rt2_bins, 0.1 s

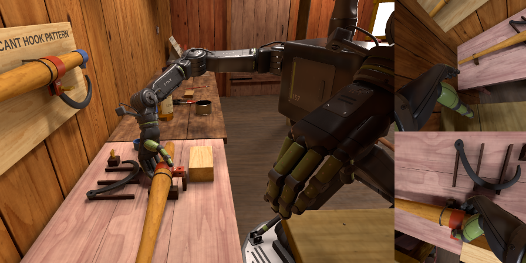R 530 -46 815, -42 78 -46, 54 -20 -82, 48, tips 14 16 124, 21 80 126, 3 79 125, -12 71 122, -28 72 109. L 391 359 1014, 0 0 -100, -100 0 0, 96, tips 15 12 123, 21 -106 124, 4 -106 125, -13 -107 122, -28 -104 102. Base. Camera 609 573 1232, -26 -86 -43, -95 31 -5

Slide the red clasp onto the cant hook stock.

0 128 128 128 128 128 128 108 128 124 128 128 131 128 128 131 128 128 132 128 128 132 128 128 128 128 128 128 128 0 128 128 128 128 128 128 128 128 128 128 128 128 128 128 128 128 128 128
